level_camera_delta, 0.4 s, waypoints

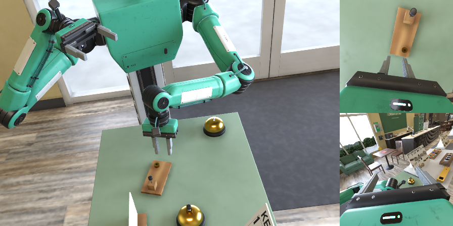R -258 425 855, 78 17 -60, -61 3 -79, 110. L -124 818 803, -3 99 -12, -98 0 22, 34. Camera 878, -8 63 77, 99 12 0

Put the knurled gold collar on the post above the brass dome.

R500500500500500500500 L472519478514500497495
